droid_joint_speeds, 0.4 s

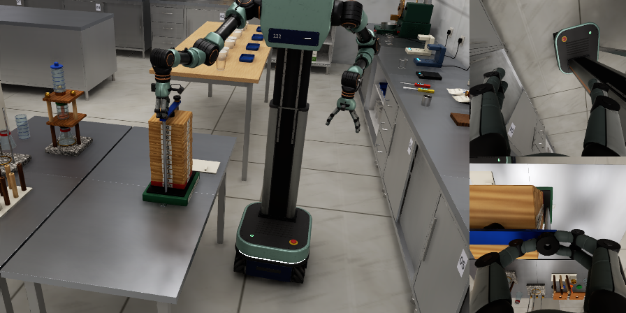R joints 50 23 51 15 -102 -21, 619 -451 401, 0 0 -100, 99 10 0, 20, tips 0 -21 129, 12 17 130, -12 16 130. L joints -59 24 138 12 -77 92, 124 281 251, 0 0 -100, -27 -96 0, 126, tips 0 75 145, 12 -74 147, -12 -74 147. Torso joints 934. Base. Camera 2212 133 1085, -88 -16 -45, -20 98 4

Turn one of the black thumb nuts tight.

[0.01, 0.00, -0.02, -0.01, 0.00, 1.92, 0.95, 0.000, 0.000, 0.000, 0.000, 0.000, 0.000, 0.000, 0.000, 0.000, 0.00, 0.00, 0.00, 0.00, 0.00, 0.00, 0.00, 0.000, 0.000, 0.000, 0.000, 0.000, 0.000, 0.000, 0.000, 0.000, 0.000, 0.000, 0.000, 0.000]
